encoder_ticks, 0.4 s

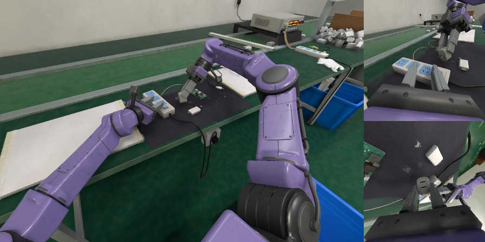R joints 136 60 24 53 25 -117 -29, 524 -487 56, 10 70 -70, -76 51 40, 29. L joints 83 -22 97 43 97 17 -41, 564 -370 53, 33 -92 -22, -93 -28 -23, 36. Torso joints 460. Camera 109 -60 433, 53 -53 -67, -71 -71 0
3591,2726,2321,2651,2332,720,1714,29,2990,1801,3147,2543,3148,2247,1579,36,460

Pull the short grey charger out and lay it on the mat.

3544,2758,2400,2657,2271,731,1334,0,2990,1801,3147,2543,3148,2246,1579,36,460
